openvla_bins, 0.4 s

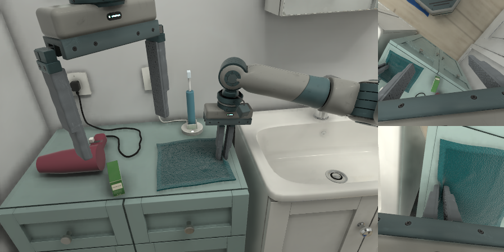R 101 88 789, -5 86 51, -99 2 -12, 11. L -91 1 376, 6 86 51, -67 41 -62, 128. Camera 500, -6 -86 -51

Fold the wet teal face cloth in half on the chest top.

122 129 128 127 128 128 8 128 128 128 128 128 128 255
